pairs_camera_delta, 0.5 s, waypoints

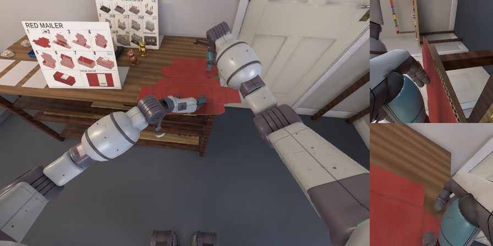R 151 -341 869, -1 58 81, 26 -78 56, 30, tips 24 23 134, 24 92 135, 9 54 93. L 24 -120 734, 15 -44 89, -99 -6 14, 96, tips 12 2 152, 23 -114 154, 6 -116 154. Base. Camera 1344, 0 -54 -84

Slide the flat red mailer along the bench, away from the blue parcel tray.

R: position x=+0 y=+2 z=+6 rotation rx=-0.2 ry=-0.1 rz=-0.2 grip=+1 thumb thumb_x=+0 thumb_y=+0 thumb_z=+0 index index_x=+0 index_y=+1 index_z=+1 middle middle_x=+0 middle_y=-1 middle_z=+0 | L: position x=+4 y=+10 z=+8 rotation rx=-1.2 ry=-0.7 rz=+0.9 grip=-2 thumb thumb_x=+9 thumb_y=-3 thumb_z=+2 index index_x=+7 index_y=-2 index_z=+0 middle middle_x=+0 middle_y=+0 middle_z=+0 | base forward=-1 left=+0 turn_left=+0.0
